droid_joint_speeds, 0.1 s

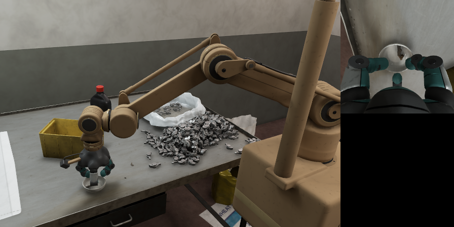R joints -63 72 125 0 90 83, 360 641 45, 0 0 -100, 94 -34 0, 39, tips 0 -30 109, 25 15 110, -26 15 110. Torso joints 122. Camera -459 860 680, 77 -47 -42, -50 -86 5

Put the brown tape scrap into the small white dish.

[-0.01, -0.35, 0.00, -0.02, -0.13, 0.01, 0.69, 0.000, -0.023, 0.002, 0.026, 0.019, 0.000, -0.015, 0.011, 0.000, 0.000]
